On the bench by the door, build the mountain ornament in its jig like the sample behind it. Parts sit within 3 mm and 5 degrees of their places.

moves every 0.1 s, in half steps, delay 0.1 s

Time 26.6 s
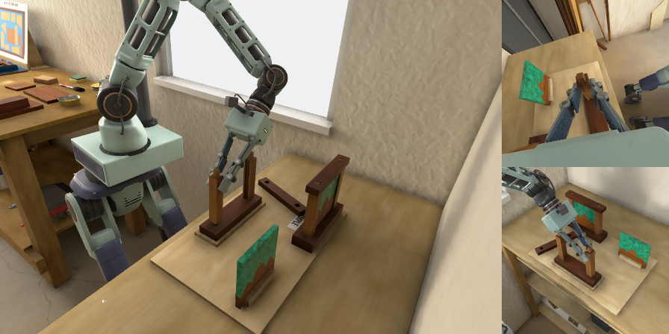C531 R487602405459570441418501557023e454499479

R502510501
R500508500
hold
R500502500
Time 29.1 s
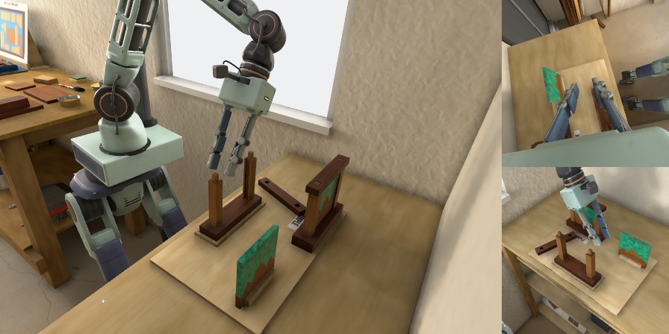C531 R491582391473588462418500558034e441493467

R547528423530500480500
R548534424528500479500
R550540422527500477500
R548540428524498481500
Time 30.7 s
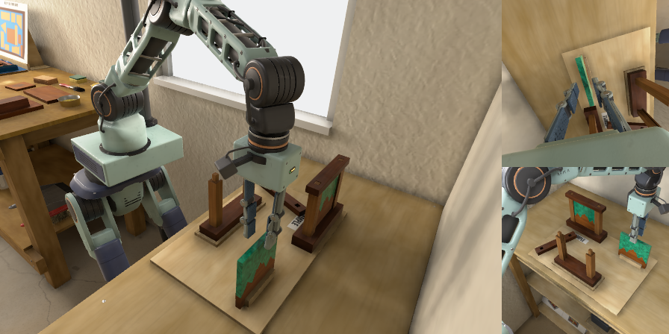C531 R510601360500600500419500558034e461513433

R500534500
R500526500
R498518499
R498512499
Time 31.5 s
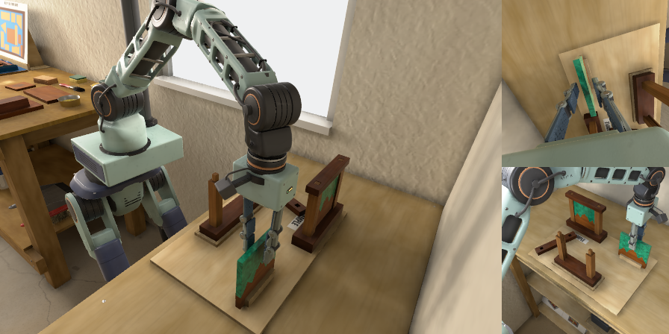C531 R510609360500600500419500558034e463515432

hold
hold
hold
hold
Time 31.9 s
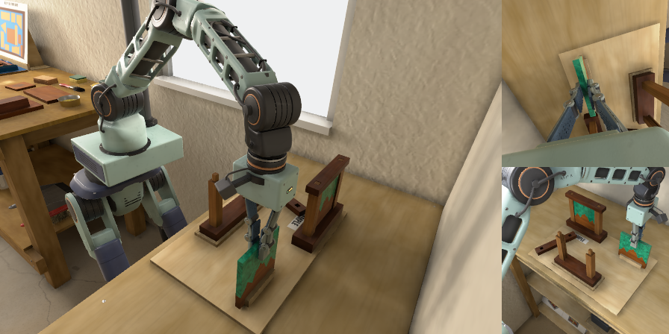C531 R510609360500600500419500558011e463515432

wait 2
R500474500
R498444503
R495416516
R492404531
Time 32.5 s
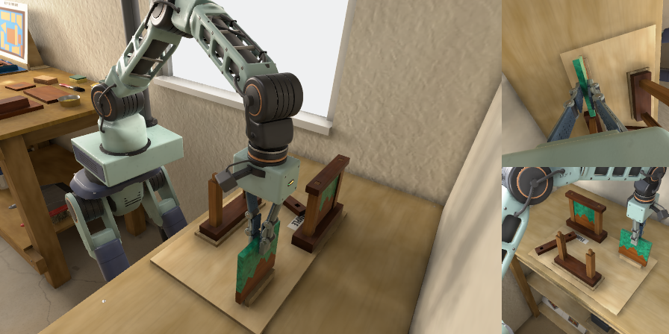C531 R509604361500600500419500558011e462514432

R485410554
R479422569
R478428581502500501500
R477432582
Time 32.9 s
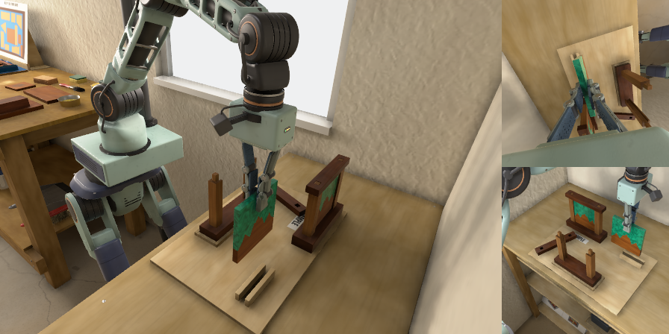C531 R507585371501600499419501558011e454504442

R476438584
R474440585
R474444590
R475452591
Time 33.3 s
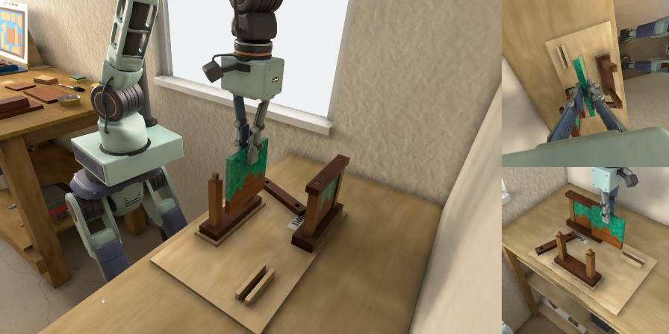C531 R502571390500600499419501558011e441494454

R474458593
R475462588
R481478566
R490494545
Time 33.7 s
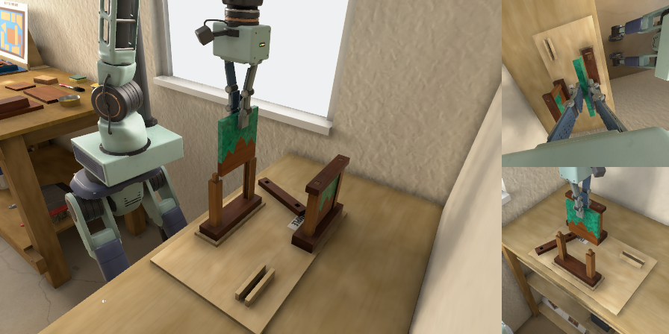C531 R496561409500600499419501558011e425488462

R497506520
R500508507
R500506500
hold
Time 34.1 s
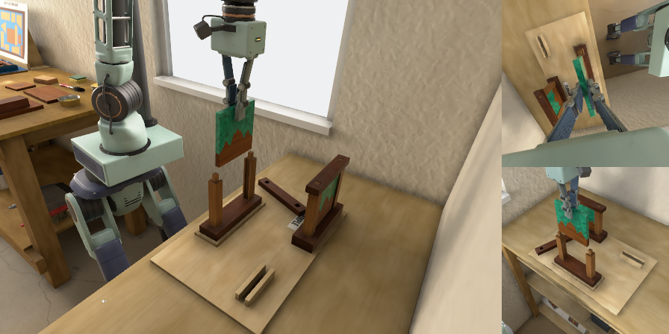C531 R495561416500600500419500558011e421488464

hold
hold
R498500499
R498506499498498499500
R498510499
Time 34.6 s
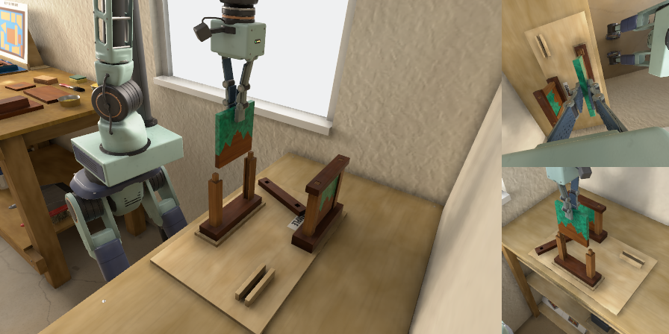C531 R495562415500600500419500558011e421488464

R499510502
R499510502501500498500
R500510500
R500510500
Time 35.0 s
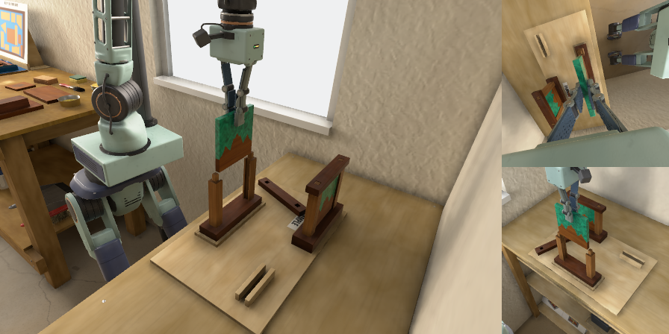C531 R495564415501600500418501558011e420487464

R500510500
R500510500
R500510500
R500510500
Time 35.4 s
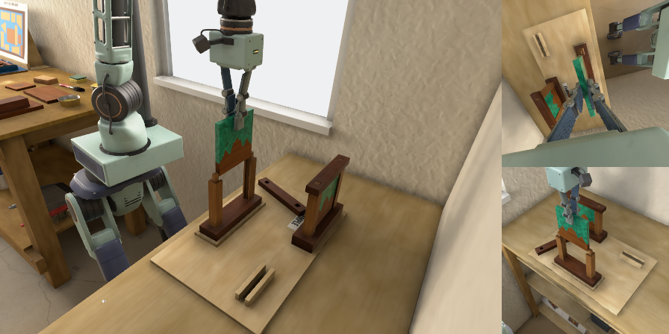C531 R495567415501600500418501558011e421488464

R500510500
R499510502
R499510502
R500510500
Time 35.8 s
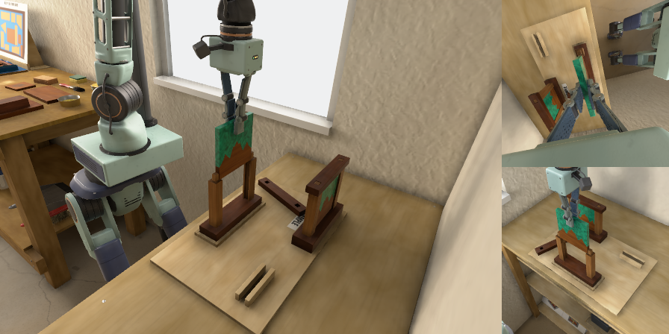C531 R494570415501600500418501558011e421488464

hold
R500502500
hold
hold
R500502500
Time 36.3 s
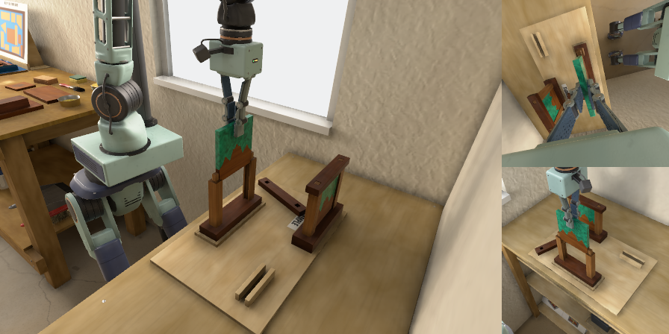C531 R495571415501600500418501558011e421488464

R500518500
R500534500
R500544500
R500546500
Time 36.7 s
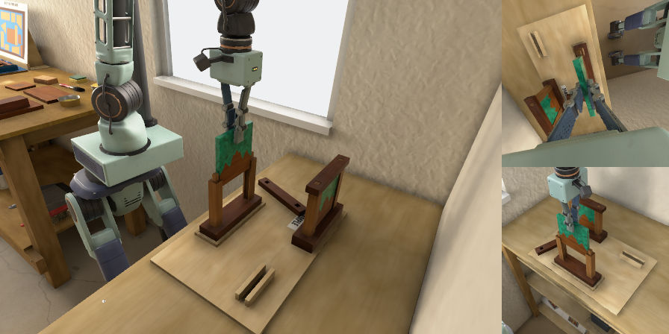C531 R495576415501600500418501558011e422488463

R500546500
R500546500
R499546502
R499546502
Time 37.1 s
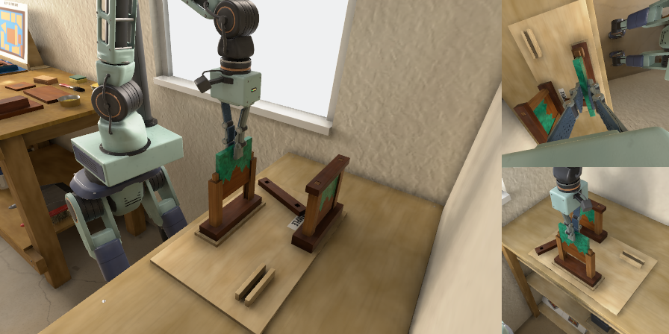C531 R495587415501600500418501558011e425488463

R500546500
R500544500
R500538500
R500532500
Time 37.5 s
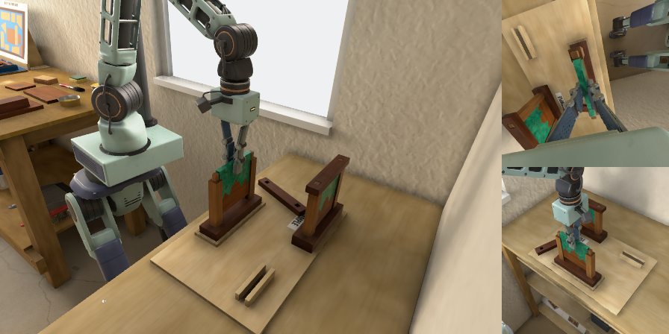C531 R495597415501600500418501558011e429489462

R500522500e515502503
R500512500
R500504500
hold
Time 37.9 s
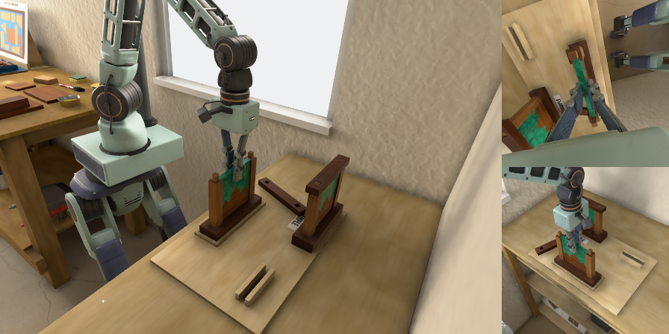C531 R495601415501600500418501558011e432490462

hold
R500498500
R500498500500500500520
hold
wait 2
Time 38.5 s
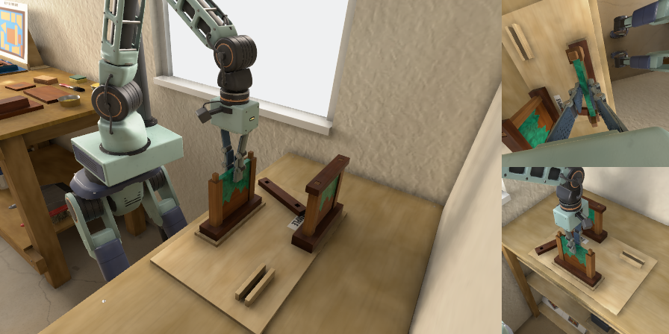C531 R495601415501600500418501558019e432490462

hold
hold
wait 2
R500476500
R502450501500498500516
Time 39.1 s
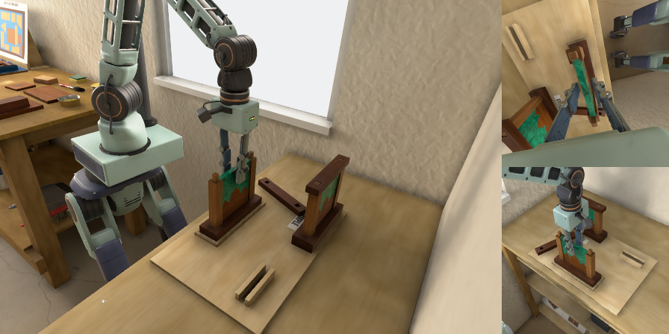C531 R495601415501600500418501558031e432490462

R510438510500488500500
R523438517500478500500
R529448521499472502500
R534454525499466502500
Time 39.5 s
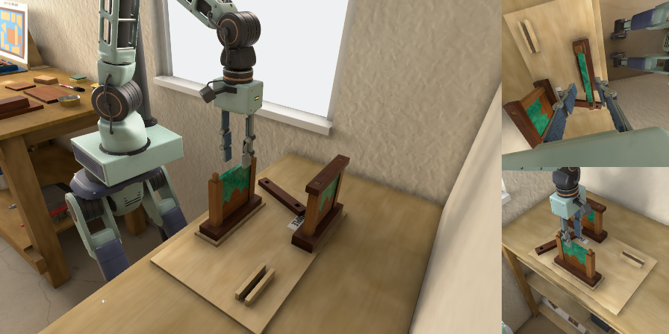C531 R497589417501600500414501550047e427488463

R537458527502464501500
R535462526502464501500
R536472529500464500500
R536482529500464500500
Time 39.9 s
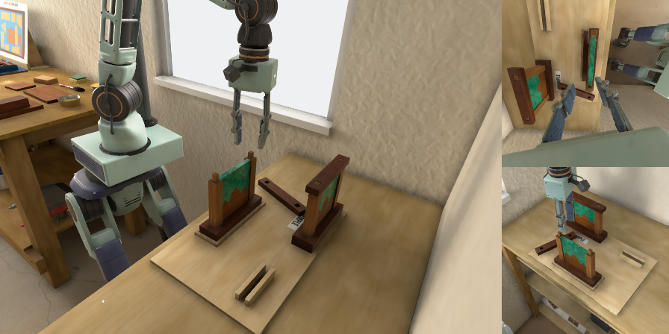C531 R505579423500600500403500526047e429489464

R537494527500464500500
R537508524500464500500
R534522528500464500500
R535534526501464498500
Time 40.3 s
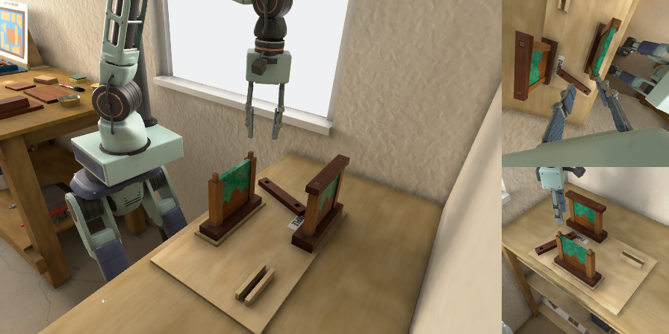C531 R513578429500600499400500499047e434490465

R535548526501466498500
R535560526500466500500
R534570528500464500500
R535576526500464500500
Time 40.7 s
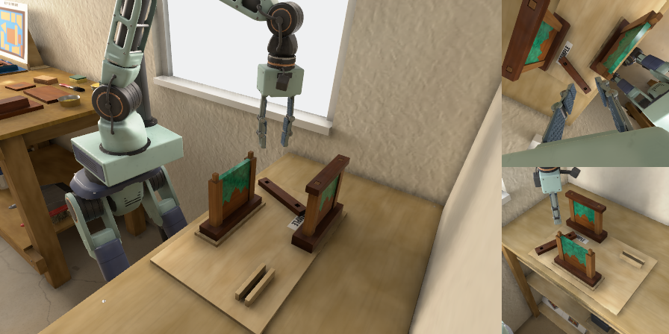C531 R520588435500600500404500472047e441493465

R534582525500466500500
R531584523501470498500
R521586518501478498500
R515586511501486498500
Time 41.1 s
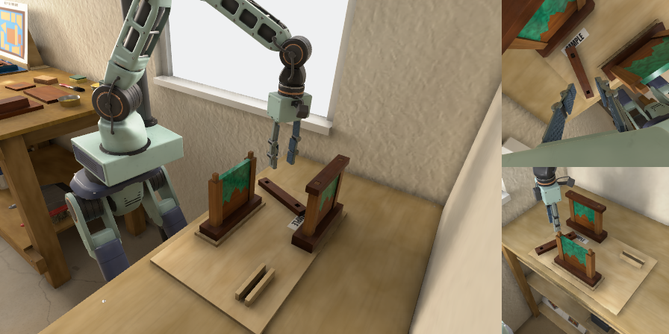C531 R528606440499600500415499448047e452498464

R508572506500492500500
R502548501e521514505
R497526500
R499516502
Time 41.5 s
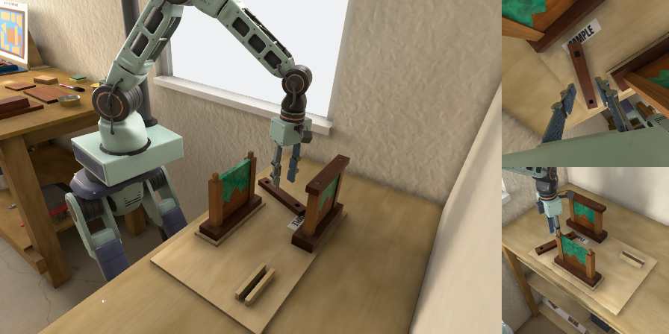C531 R530621442499600500418499442047e460503464

hold
hold
hold
hold
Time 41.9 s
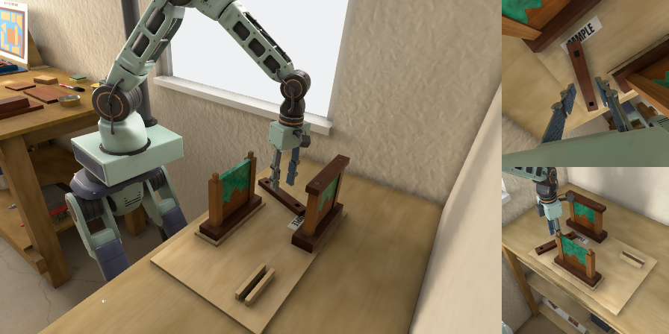C531 R530623442499600500418500442047e461503464

R500520500498500499500
R502538501
R503542502498500499500
R500536500
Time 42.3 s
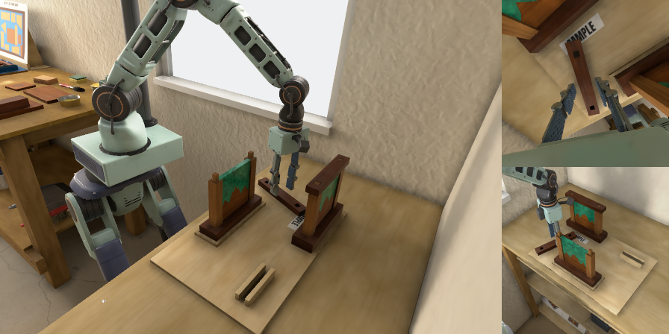C531 R530628442500600499418500442047e462505464

R500524500
R500514500
R500506500
hold
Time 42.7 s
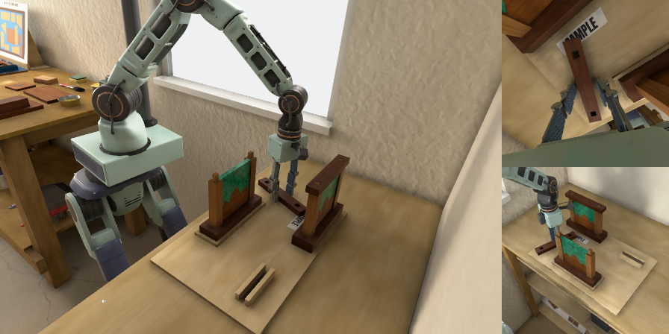C531 R530633442500600499418500442047e465507464

hold
R500500500500500500460
R500500500500500500460
R500500500500500500460
R500500500500500500461
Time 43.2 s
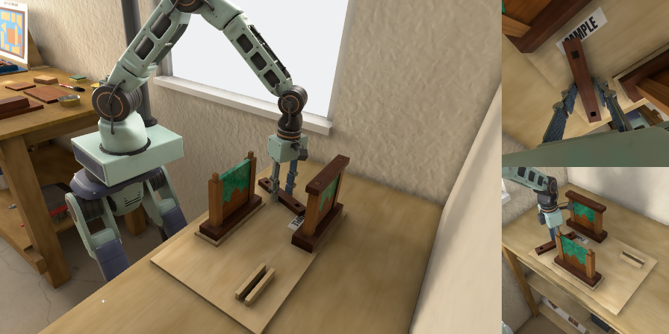C531 R530633442500600499418500442039e465507464

hold
hold
hold
hold
R500474500
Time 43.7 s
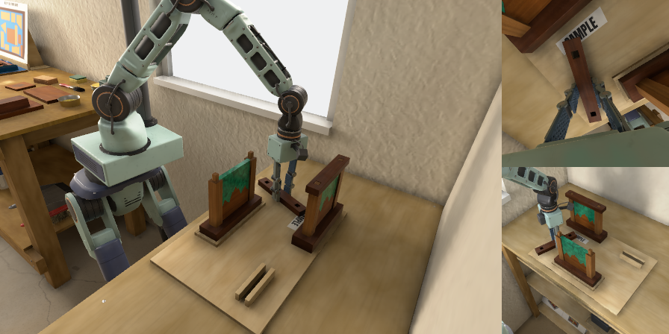C531 R530633442500600499418500442031e465507464

R498446499
R495420496500506500500
R489406492500512500500
R481402486502520501500
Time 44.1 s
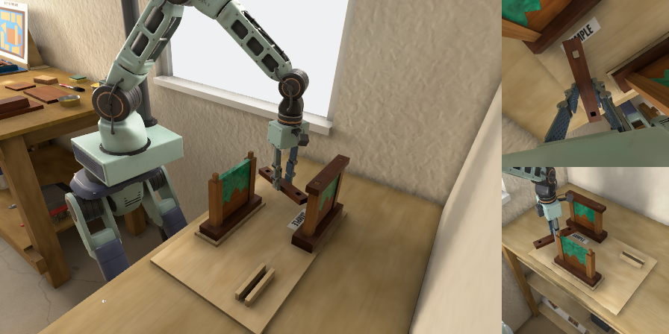C531 R529620442501600499417500445031e460503464

R473402480502528501500
R469406475500532500500
R466408475500532500500
R466408475502534501500
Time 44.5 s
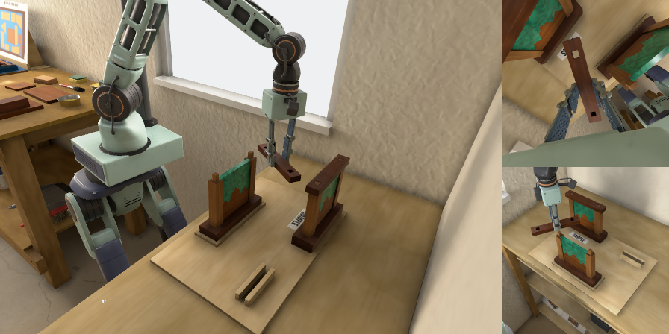C531 R523599437501600499407501463031e448495465

R467414474500536503500
R467426474500536503500
R465438474500534500500
R465450474500534500500
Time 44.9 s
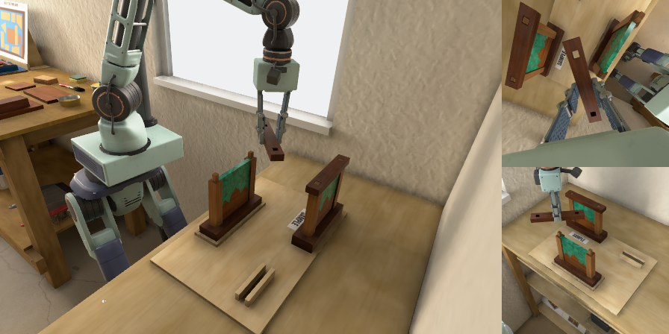C531 R516581431501600500401500490031e437491465

R465462474499534502500
R467476474500536503500
R467488474502534501500
R467500474500534500500
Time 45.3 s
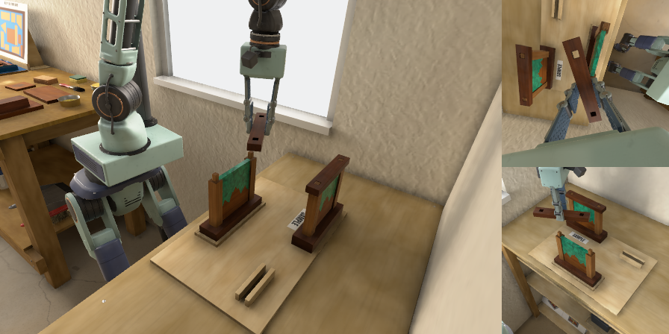C531 R508574426500600500401500516031e431489465

R466510475500534500500
R466518475500534500500
R466520472500536500500
R466524475499534502500
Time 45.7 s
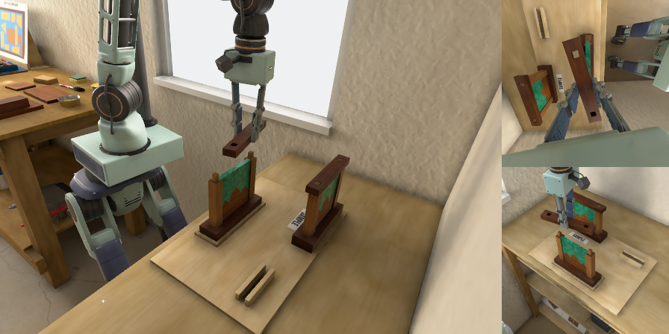C531 R500576420500600500409500541031e426488464

R471528479499530502500
R481534486500520500500
R490534493500508500500
R497526498
